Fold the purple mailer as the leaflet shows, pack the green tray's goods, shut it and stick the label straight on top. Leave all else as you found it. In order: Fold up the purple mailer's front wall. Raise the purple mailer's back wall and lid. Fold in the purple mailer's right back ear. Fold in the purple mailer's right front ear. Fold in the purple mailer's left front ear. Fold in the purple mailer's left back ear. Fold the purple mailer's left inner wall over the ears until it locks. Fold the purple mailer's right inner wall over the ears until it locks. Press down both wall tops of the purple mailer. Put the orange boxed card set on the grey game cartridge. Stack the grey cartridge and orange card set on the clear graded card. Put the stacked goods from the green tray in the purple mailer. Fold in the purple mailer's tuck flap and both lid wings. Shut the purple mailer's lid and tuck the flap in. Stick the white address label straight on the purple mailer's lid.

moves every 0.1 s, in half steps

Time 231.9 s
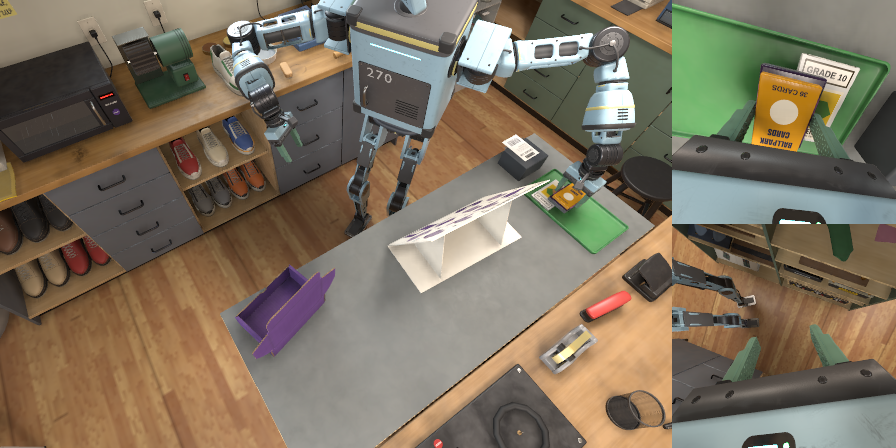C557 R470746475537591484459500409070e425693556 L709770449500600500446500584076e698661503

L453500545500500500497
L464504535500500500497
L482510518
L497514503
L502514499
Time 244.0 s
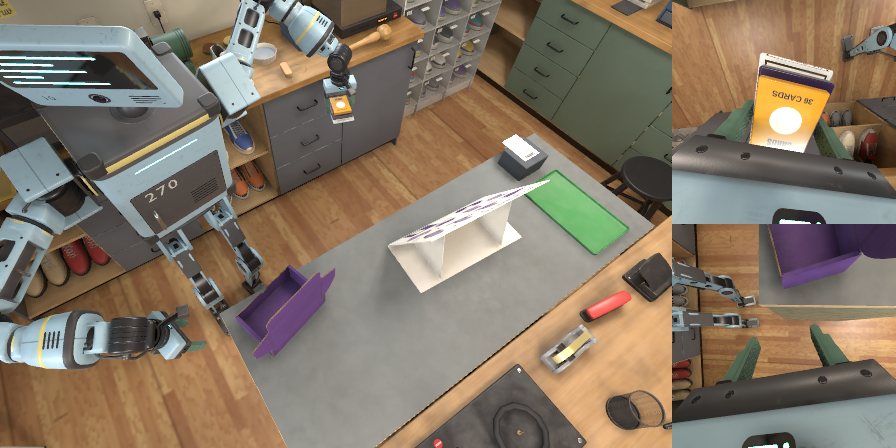C557 R413746318528591530573500431070e322693302 L508747531500600500403500476079e446647543

L500498500
L500498500500500500497
L500500500
hold
L502498493500500500497
L510498470500504500497
L519498443500508500497
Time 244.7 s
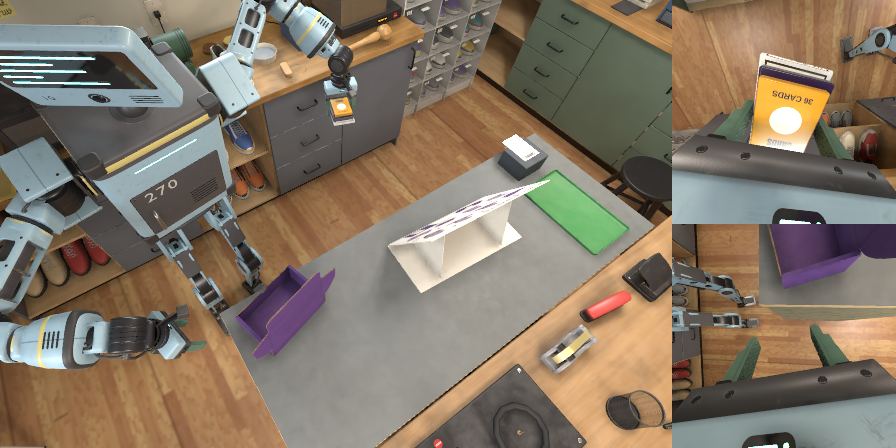C557 R413746318528591530573500431070e322693302 L509747526500600500402500478079e447646542

L527500413500514500500
L531500391500520500500
L532500382500524500500
L532500380500524500500
L531500378498522501500
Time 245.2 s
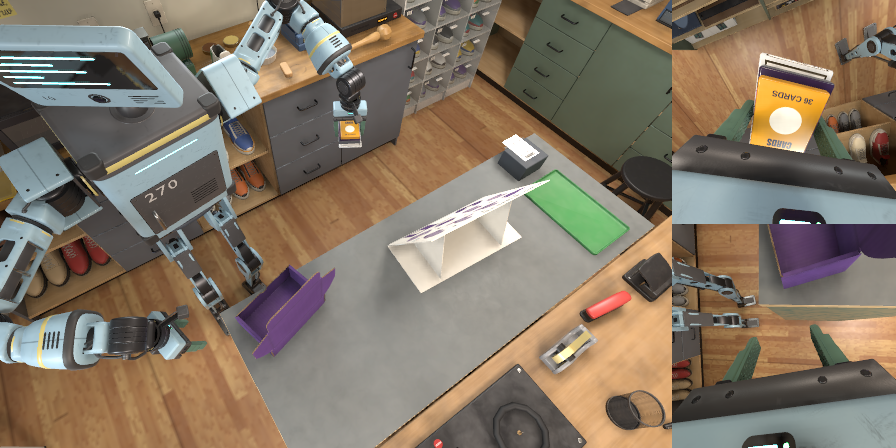C557 R413746318528591530573500431070e322693302 L517747496500600501400500497079e464650538

L527502378498522501500e575554480
L519502380500524500500
L509502381499522498500
L499504382499522498500
L490504380498522501500
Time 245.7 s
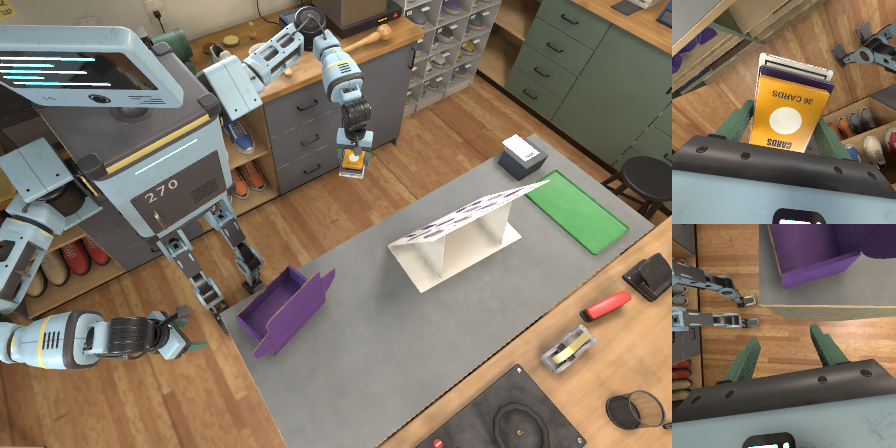C557 R413746318528591530573500431070e322693302 L519748463500600500402500519079e484667530

L482506380498520501500
L474506383500520500500
L466506383500520500500
L462506382500520500500e552600408
L459508381500520500500
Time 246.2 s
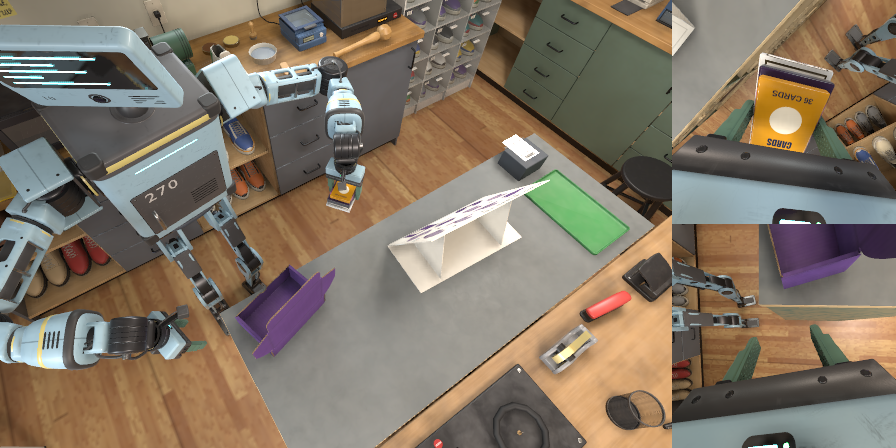C557 R413746318528591530573500431070e322693302 L512750434500600500406500535079e501695510

L459508381500520500500
L457510381498520501500
L455508382498520501500
L452506385500520500500
L448506386500518500500e507516381
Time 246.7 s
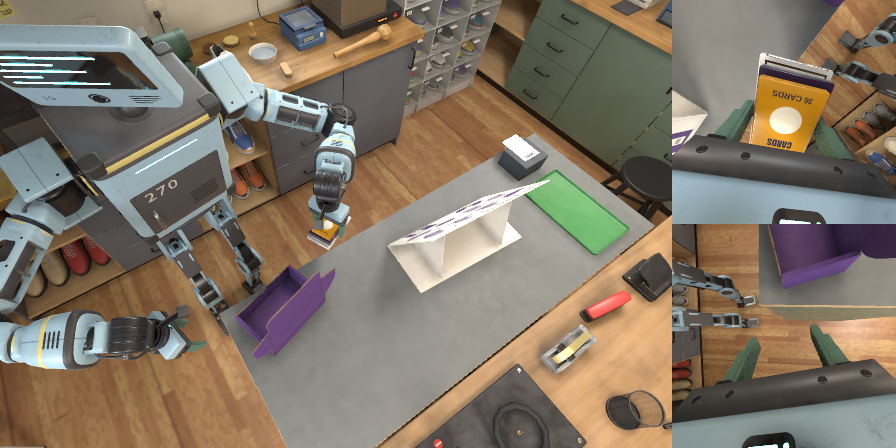C557 R413746318528591530573500431070e322693302 L500752402500600500415500552079e507713477

L445508389500514500500e503502387
L444506393498512501500e495498389
L439508397498510501500e489494391
L437504398498508501500e479494392
L433506399500506500500e467502393
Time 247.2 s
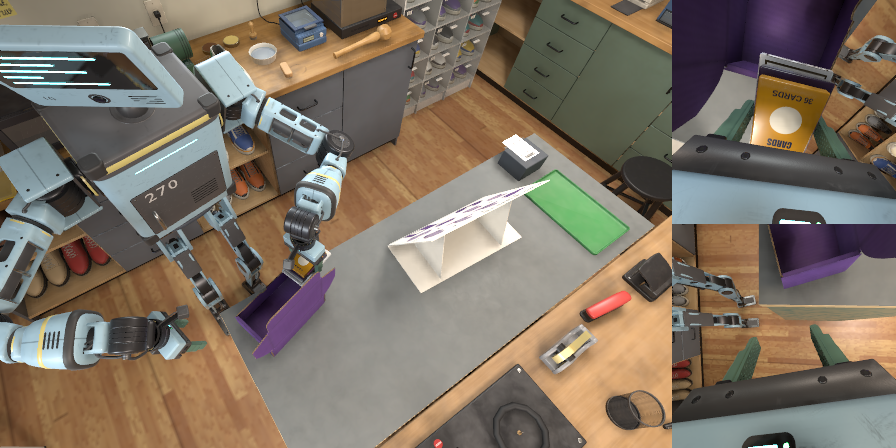C557 R413746318528591530573500431070e322693302 L482754370500600500421500562079e504712446

L430506402500506500500e457502396
L431508406500506500500
L439504412498504501500
L452506435
L469502459
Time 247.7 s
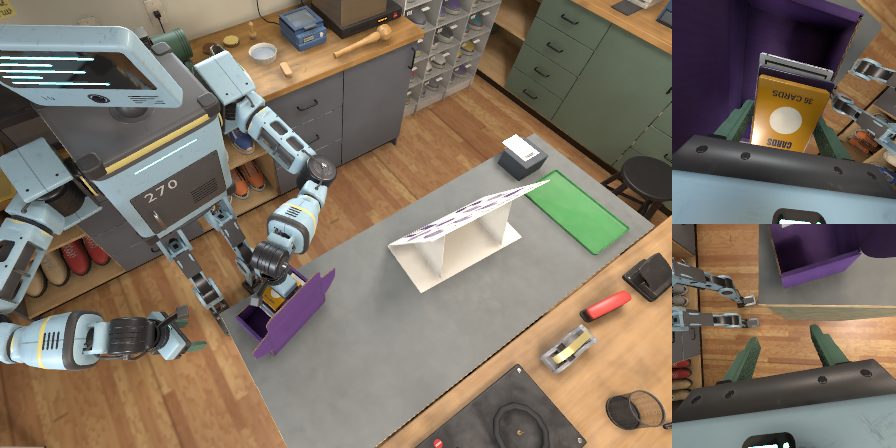C557 R413746318528591530573500431070e322693302 L466756349500600501424500565079e491712422

L486500481
hold
hold
hold
hold
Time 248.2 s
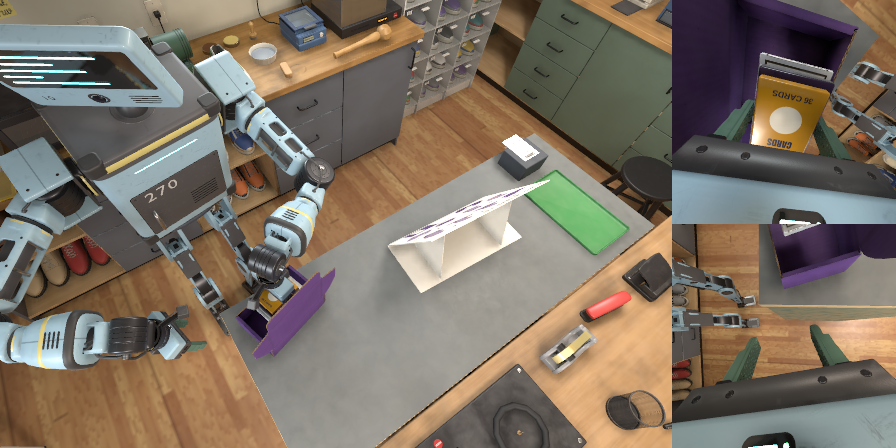C557 R413746318528591530573500431070e322693302 L464756347500600500424500564079e489712419

L505520494500502500500
L507542488
L507560488
L506566492
L503566497
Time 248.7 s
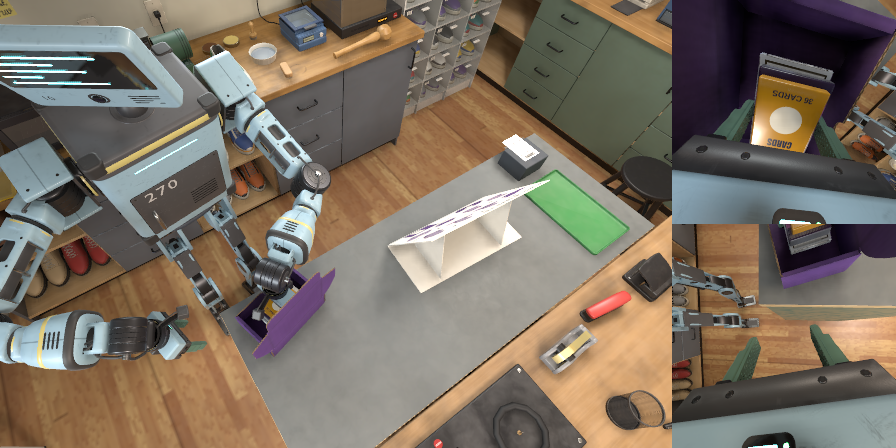C557 R413746318528591530573500431070e322693302 L466768345500600500424500565079e487716419

L500554500
L500538500
L500524500
L500510500
L501504502500500500510
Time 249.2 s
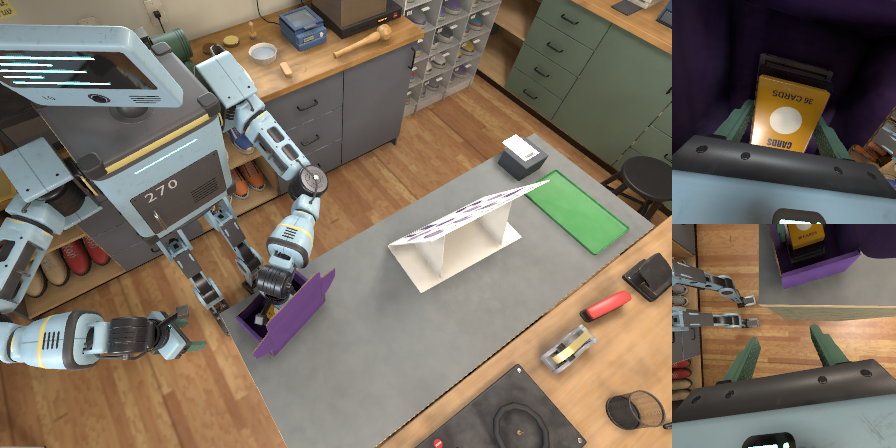C557 R413746318528591530573500431070e322693302 L466778345500600500424500565079e485720420

L501500502500500500508
hold
L500500500
L500496500
L500476500
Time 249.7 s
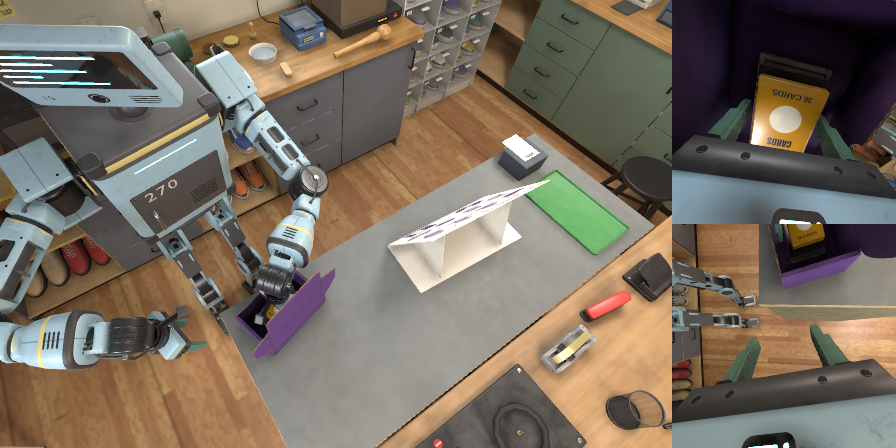C557 R413746318528591530573500431070e322693302 L466777345500600500424500565087e485720420

L500452500
L500430500e517466493
L501418504
L508418514
L519428528
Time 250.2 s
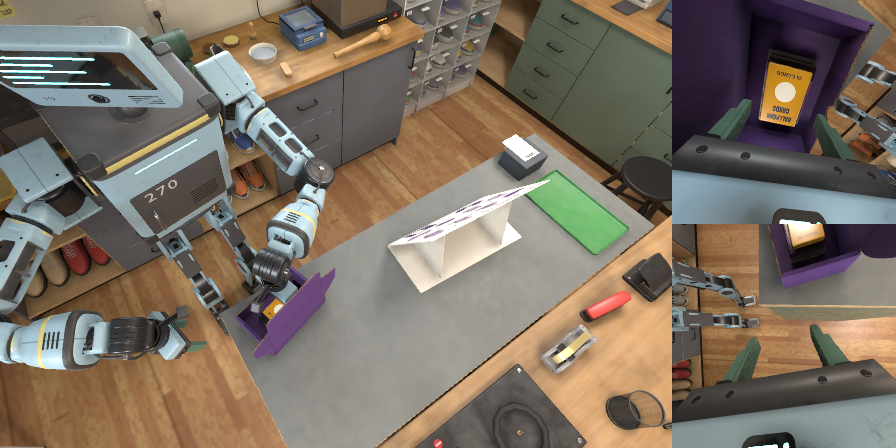C557 R413746318528591530573500431070e322693302 L467758347500600500424500565087e489713420

L537448550499500502500
L551464567495502506497
L554474572487500512500
L554476570478500519497
L555478567472500525500
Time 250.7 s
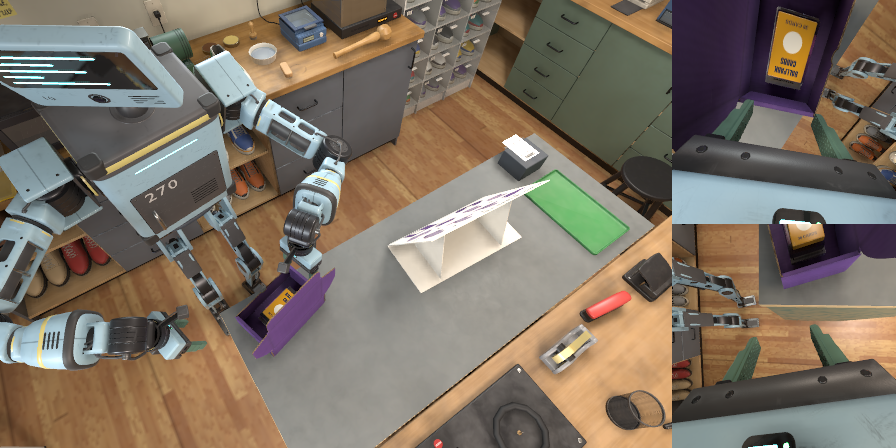C557 R413746318528591530573500431070e322693302 L481748364489599487424500566081e502712441

L555478567469500528497
L552478566467500528500
L549480561468500526497e508496622
L531488537481500514500
L512494511493500504497
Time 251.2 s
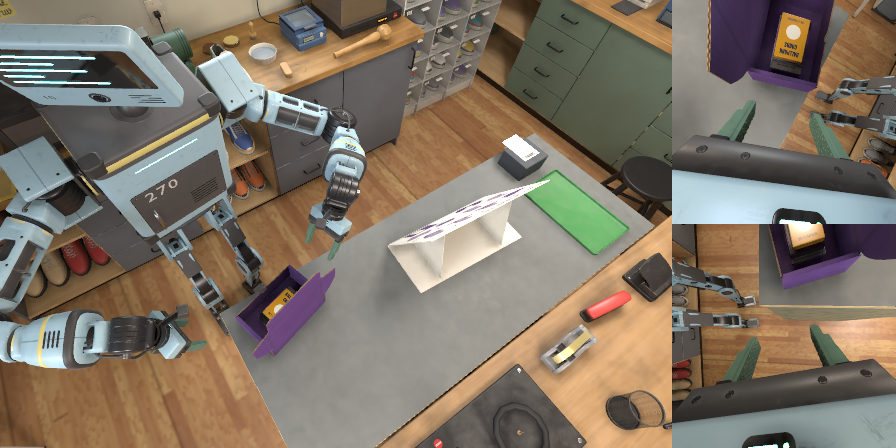C557 R413746318528591530573500431070e322693302 L493744378470588464424501565072e507713473

L499500498
hold
hold
hold
R527484492524532512493 L507484494501500502490
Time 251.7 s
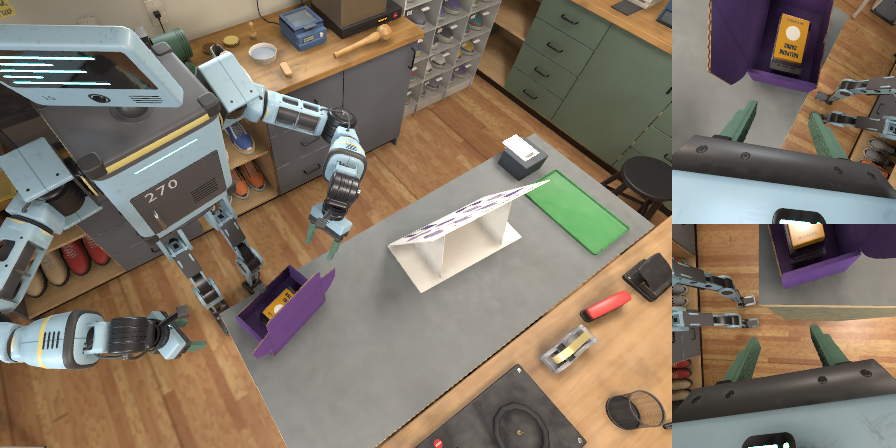C557 R414745318527591531571503429070e322693302 L492743378469588464424500565066e507713473

R552468485551566525485 L514470485501500502482
R563460482561578530500 L522464481498500501500
R563460482559578531493 L520464484499500502493
R564460484559578531500e548496499 L519460486
R562460484559578531493e539496499 L517462487498500501492
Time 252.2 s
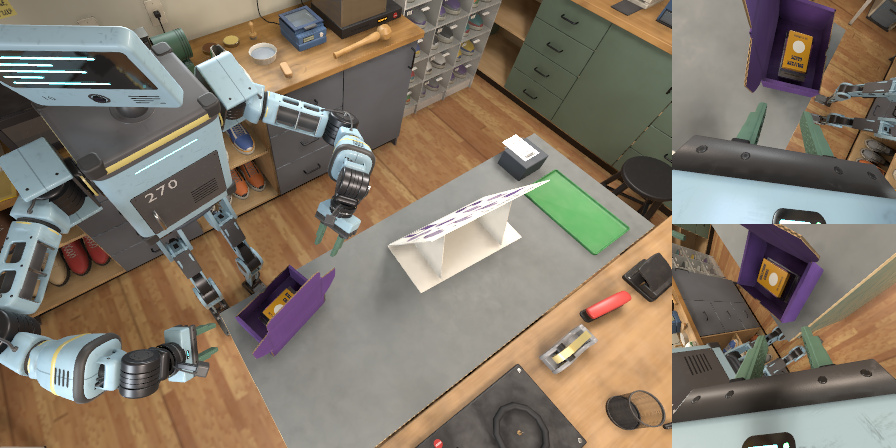C557 R431735312536574556501560420042e336693301 L498733374468587463424500565041e508710467

R560462483559576531500e534500501 L517468480
R558466485560572535500e532502503 L519474478498500501500
R553468489564562542500e541500505 L519482474499502502500
R546476495570554548496e550504506 L520494469501504502495
R541480498573546552500e553510510 L521502465500506500500
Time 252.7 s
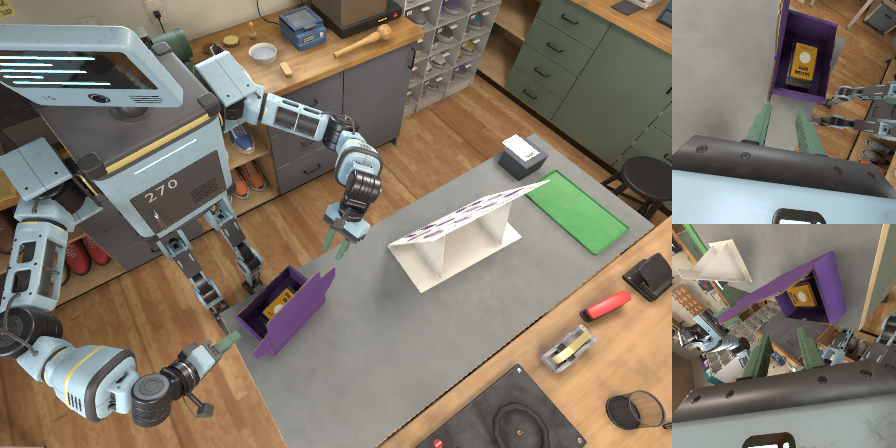C557 R445726309549552570440578484037e348694302 L503728366466587464426499567034e509707459

R540478501574542554500e552526514 L519502465500506500500
R538482503576540555500e547550520 L511510472
R537484504578540554500e538558522 L504516478500502500497
R536480502578540554500e525554522 L497520484
R537480504573538552495e514550519 L490522488
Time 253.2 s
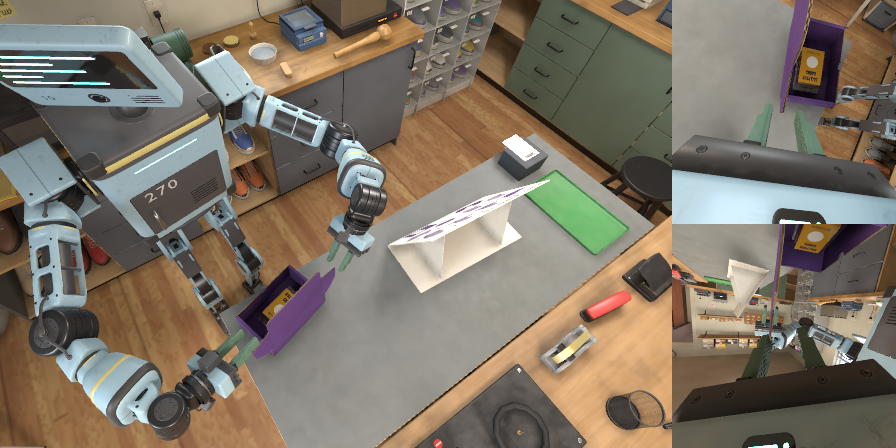C557 R456721309558522578419525553037e359705307 L504732360465587465428499569031e507706451

R538492516555528540500e509544516 L489526491
R539496528536518525495e508532514 L491524490500500500497
R543502540518510511500 L491524490
R540506545505504503470 L491522490500500500472
R523506531 L494514493
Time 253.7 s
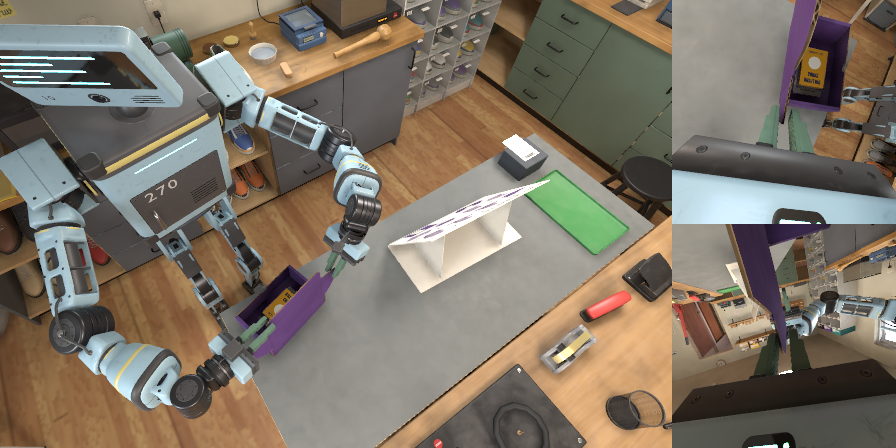C557 R466721318564514575424498565009e363713311 L502738357464587465428499569007e506710450

R507504510
hold
R497502503494498493500
R492504507473498466500
R485506513449498440500
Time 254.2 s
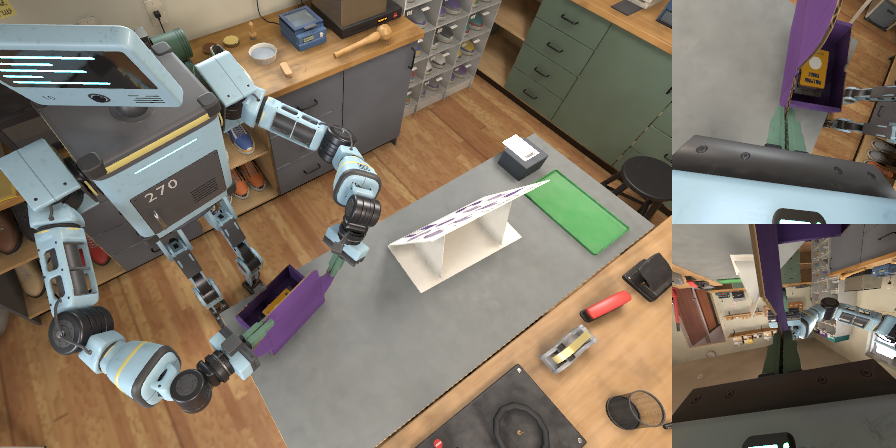C557 R466721318566514574425512565002e361715311 L502739357465587465428499569002e506710450

R482512516439498426500
R482516516435496421500e462546513
R485520513435496419500e470548519
R486522510435496421500e481552526
R490526509435496421500e492550531
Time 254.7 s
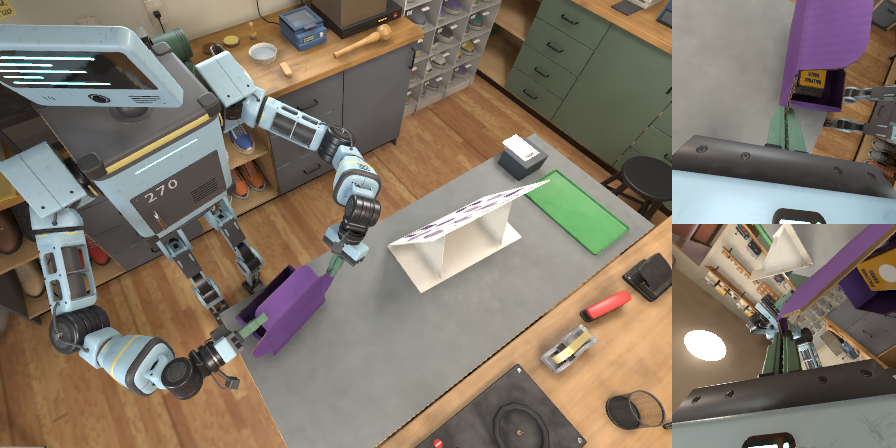C557 R462724322575507566462586533002e351728315 L501739357465587465428499570002e506710450

R493528506435496421500
R497528503436496423500
R500528500436496423500
R506528498433496421500
R506524498443498433500e533510520
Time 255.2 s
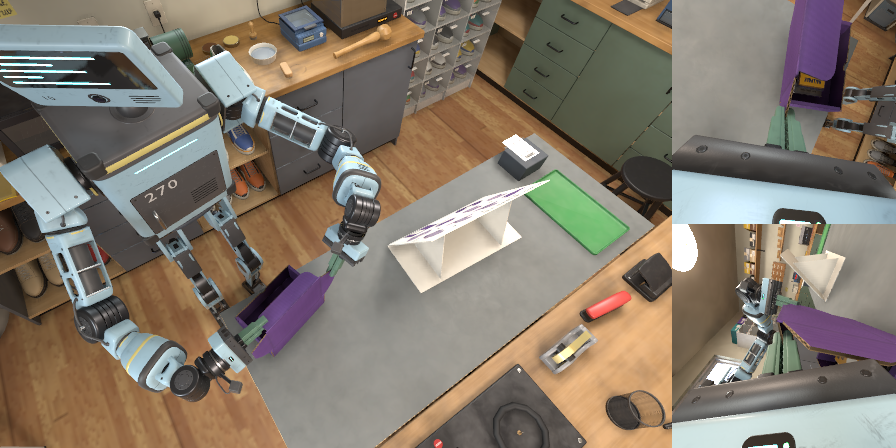C557 R462732322574492567537587469002e356738325 L501739357465587465428499570002e506710450

R501506502488498487500e500494494
R493490506534498546500
R492480507559498574500
R495476506565498579500e476460461
R496476499562496576520
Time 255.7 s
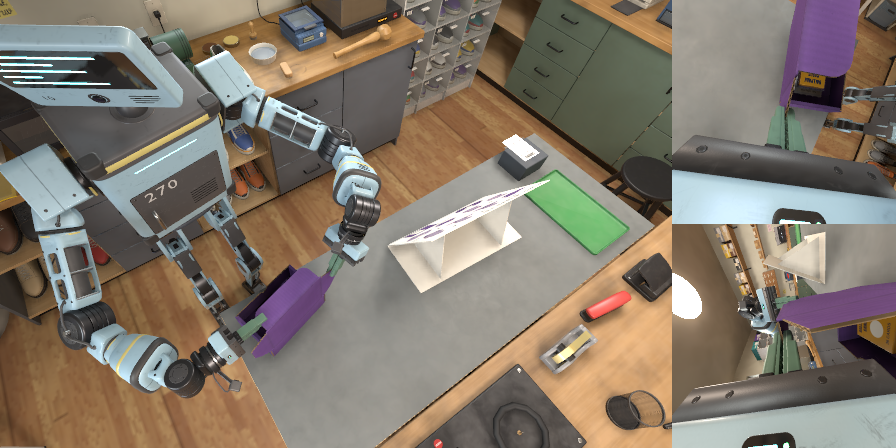C557 R461727323576501565493599507002e351734319 L501739357465587465428499569002e506710450

R493480490552496566500
R480482475543498554523
R461480453534498544500
R460486449509486522500
R477496463475470493500
